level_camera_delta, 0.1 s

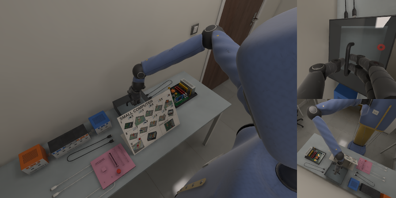R -148 919 832, -25 91 34, 53 42 -74, 6, tips 0 -14 176, 15 15 178, -15 14 178. Base. Camera 1065, -2 74 67, 100 3 0

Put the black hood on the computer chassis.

R526475521500500500494t500517492i500488495m500485494 B500500500
